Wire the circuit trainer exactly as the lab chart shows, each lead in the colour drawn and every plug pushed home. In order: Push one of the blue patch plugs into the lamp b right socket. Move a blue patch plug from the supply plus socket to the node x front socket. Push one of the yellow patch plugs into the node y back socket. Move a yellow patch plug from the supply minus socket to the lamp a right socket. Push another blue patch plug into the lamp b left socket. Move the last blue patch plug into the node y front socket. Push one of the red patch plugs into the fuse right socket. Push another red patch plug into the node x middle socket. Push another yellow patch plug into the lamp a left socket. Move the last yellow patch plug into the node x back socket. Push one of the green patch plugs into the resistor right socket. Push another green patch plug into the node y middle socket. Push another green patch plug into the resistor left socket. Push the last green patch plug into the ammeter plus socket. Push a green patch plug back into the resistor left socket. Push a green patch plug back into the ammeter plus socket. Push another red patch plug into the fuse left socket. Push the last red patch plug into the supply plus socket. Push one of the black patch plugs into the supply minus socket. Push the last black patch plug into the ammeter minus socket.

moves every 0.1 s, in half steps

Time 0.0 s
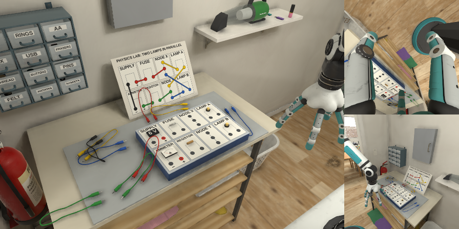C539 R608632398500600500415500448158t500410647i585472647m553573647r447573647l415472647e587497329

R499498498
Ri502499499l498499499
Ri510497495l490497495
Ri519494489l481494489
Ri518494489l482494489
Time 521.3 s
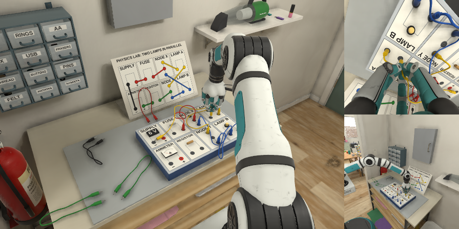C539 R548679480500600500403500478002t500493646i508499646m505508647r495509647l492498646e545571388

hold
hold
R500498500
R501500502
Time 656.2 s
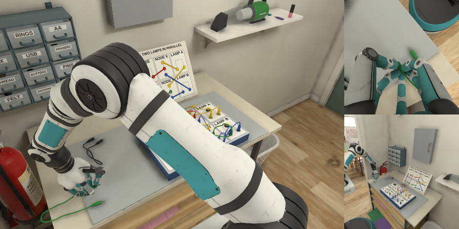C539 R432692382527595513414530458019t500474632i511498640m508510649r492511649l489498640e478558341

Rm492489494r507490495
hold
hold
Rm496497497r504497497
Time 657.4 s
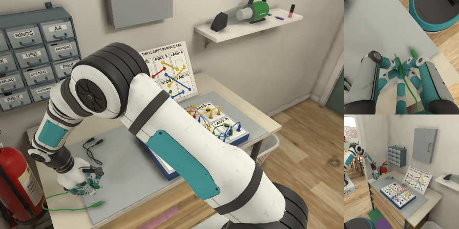C539 R432692382527595513414530458005t500479638i517494640m505503645r496503644l484495639e478558341

Rt500510503i506498502m498502501r501502501l494499502
Rt500510502i503499502m499502501r501503501l497499502
Rt500510502i500500501m498501500r501503501l501500502
Rt500508502
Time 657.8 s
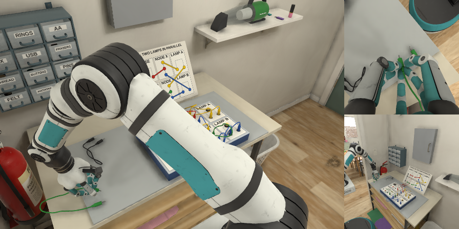C539 R432692382527595513414530458006t500487644i522493642m506509648r494507647l478493642e478558341

Rt500499505m496495497r502501500
Rt500490505i499500500m495491495r503499500
Rt500482503m493488492r504498499
Rt500489499m495491494r502498499
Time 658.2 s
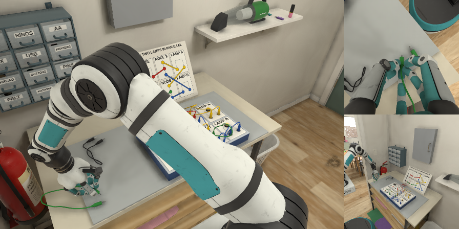C539 R432692382527595513414530458009t500479650i521493642m505504646r494507648l479494642e478558341

Rt500493497i499500501m498500499r501499499
Rt500503497i498501502m500505503l501500502
Rt500505498i496502502m501507503l504501502
Rt500506499i496502501m501506503l505501501
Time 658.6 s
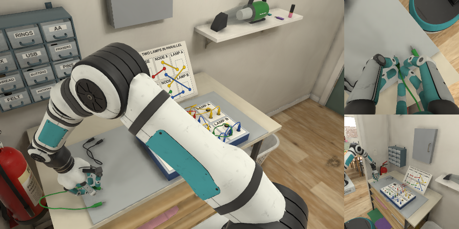C539 R432692382527595513414530458011t500475647i520493643m504502644r493509648l480494643e478558341

Ri497501502l503501502
Rt500511501i492502500m499501500r503496497l508502500
Rt500511501i492502500l508503500
Rt500513498i492502500
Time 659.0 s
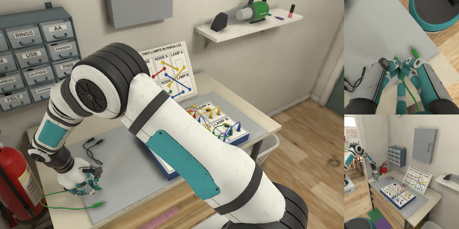C539 R432692382527595513414530458005t500486648i514495646m505504646r493508648l487495645e478558341

Rt500508498i492503499l508503499
Rt500507497i492503499
Rt500505498l505501500
Rt500503498
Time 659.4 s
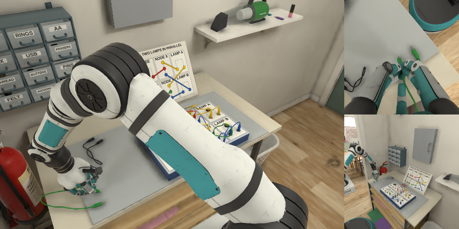C539 R432692382527595513414530458002t500492647i512496648m505506646r494509648l490497646e478558341

Rt500502499l504501499
Ri494502497l506501498
hold
Rl504501498
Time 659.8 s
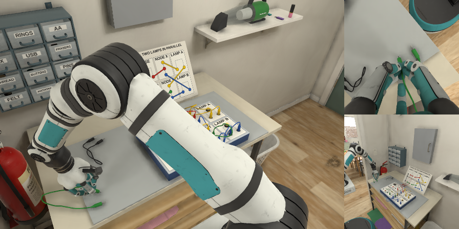C539 R432692382527595513414530458004t500491647i512496648m506507647r493509648l491498647e478558341

Rm498498499l503500498
hold
hold
Rl504500498
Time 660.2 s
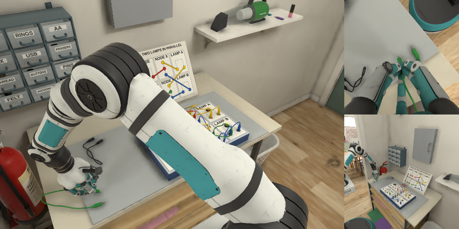C539 R432692382527595513414530458003t500491647i512496648m505507647r493509648l490498647e478558341

hold
hold
R504500501497500505500
R509504502495500512500
R509506504495500514500
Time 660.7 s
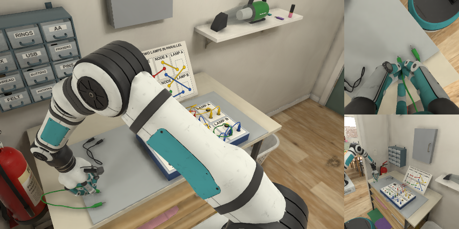C539 R432692382523597511413526458003t500491647i512496648m505507647r493509648l491498647e479557342

R511506503495500512500
R512506505493500512500l506501498
R516506506493500512500m498498498l509501497
R521504509493500512500m497496497l511501495
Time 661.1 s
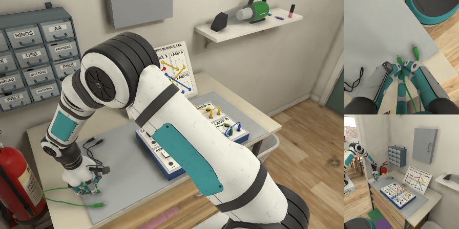C539 R433692383514599507411515457003t500491647i512497648m505507647r494509648l492499646e483554344

R526502511493500512500m495493495l512500494
R528502513493500512500m493491494l513499493
R528504513492500510500m492490494l514498492
R521506509496500507500l510498495
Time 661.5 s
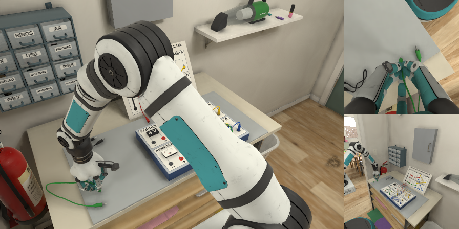C539 R437691386504600502410505457004t500490648i512496648m506507646r495509648l493498646e488550346

Rm492492496r503493496l504499498
Rm491492495l503500499
Rm491492495r504496497
Rm491492494r507494495l507502496
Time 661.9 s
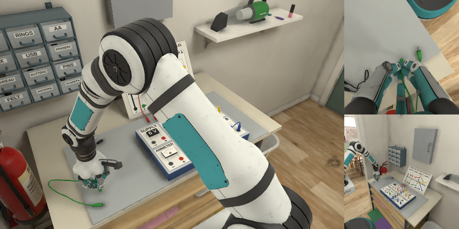C539 R437691386503600502410503457001t500490648i511495648m503505646r493506647l490496647e489550347

Rt500505497m492493494r511494493l510505494
Rt500509495r512493491l512506493
Rt500512493m494496495r515492491l514508490
Rt500516490m495497495r509495494l514510490
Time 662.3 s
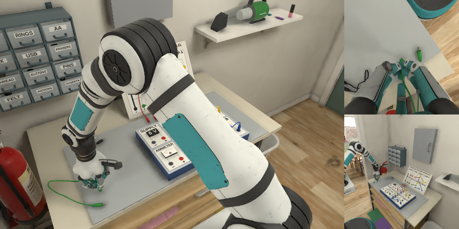C539 R437691386503600502410503457000t500490647i512496648m504505645r494507646l491496647e489550347

Rt500518488m494498495r504497497l514510489
Rt500519488r503495498l514510490
R506508498t500518488m493494496r503491496
hold
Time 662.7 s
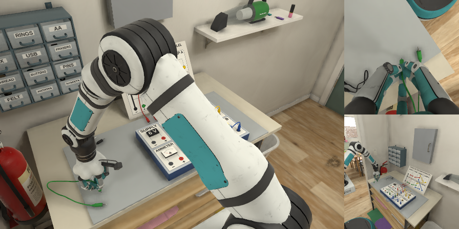C539 R437691386503600502410503457002t500495645i512499648m504509645r495511648l491500646e489550347

hold
hold
hold
R508482512499502498500
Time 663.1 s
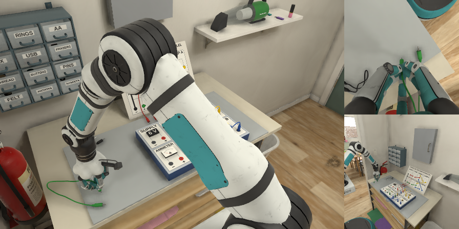C539 R437691386503600502410503457001t500496645i512499648m504509646r495511648l491500646e489550347

R509452526499504498500
R512426544500508500500t500497502m500495500r502493497l505497498
R523414552501514502500t500495502m499493499r502494497l507495497
R541418559501518502500m499495499l510494496
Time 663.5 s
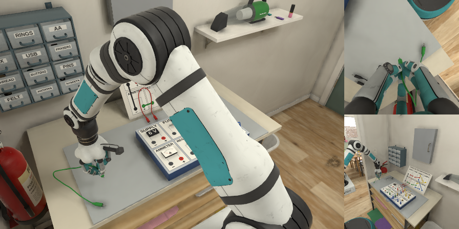C539 R440678395503600502407503462002t500493646i512497648m505507647r493509648l491498647e495544347

R556428561500518500500t500499500m499497498l513495494
R570442564500520500500t500503499l509500496
R578452564501522502500m498499498l504502498
R586458563501524502500l503502498
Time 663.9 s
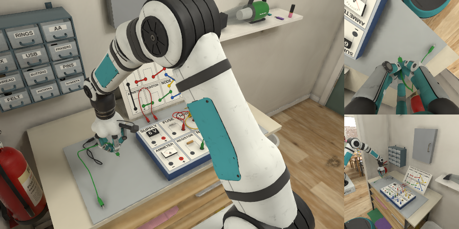C539 R454665408502600501403502477004t500490647i512496648m506507647r493508647l492496647e506538348

R589460560500524500500m498498499l503502498
R594464553500524500500
R598470546500524500500
R600478532500524500500
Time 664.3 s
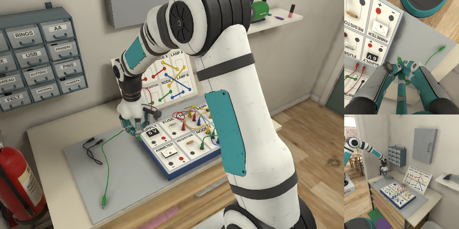C539 R473657420501600501400501495003t500491647i512496648m506507647r494509647l491497647e517535350

R567488517500516500500
R526496503
hold
R502498499500500500500
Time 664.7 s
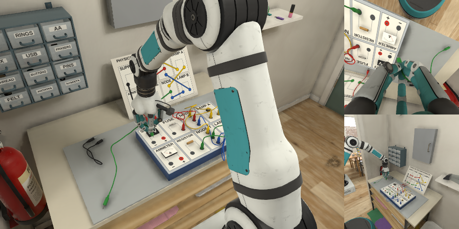C539 R482656422501600500400501502003t500491647i512496648m505507647r494509647l491497647e520533349

hold
R528496503500506500500
R586492510500518500500
R630490514500526500500
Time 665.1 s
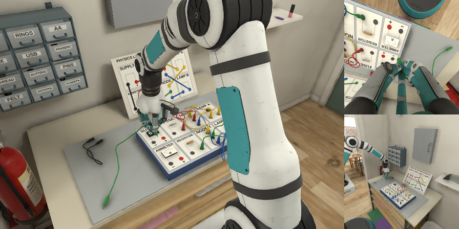C539 R489655423501600500400501508003t500491647i512496648m505507647r494509647l491497647e524532349

R636498512501526502500
R618514507500520500500
R602534501500518500500
R583552500500514500500
